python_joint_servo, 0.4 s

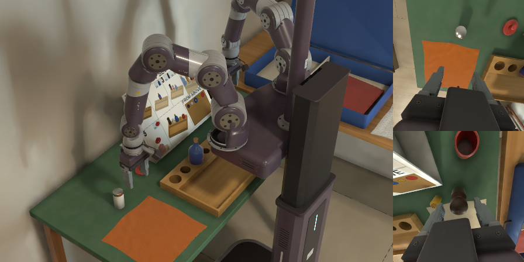R joints 20 44 27 92 0 19 -22, 422 -323 918, -1 0 -100, 3 -100 0, 72. L joints 41 20 36 111 -1 13 -37, 289 387 982, -1 0 -100, 5 -100 0, 68. Torso joints 829. Base. Camera -749 1337 2293, 49 -61 -62, -78 -63 -1
right.servo_j([0.357, 0.761, 0.464, 1.603, -0.001, 0.323, -0.383])
right.gripper.move(0.072)
left.servo_j([0.713, 0.355, 0.621, 1.933, -0.012, 0.235, -0.653])
left.gripper.move(0.068)
torso.move(0.829)
base.move(0.000, 0.000, 0.000)

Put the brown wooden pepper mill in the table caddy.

right.servo_j([0.354, 0.901, 0.491, 1.509, -0.010, 0.243, -0.371])
left.servo_j([0.715, 0.355, 0.621, 1.934, -0.011, 0.235, -0.656])
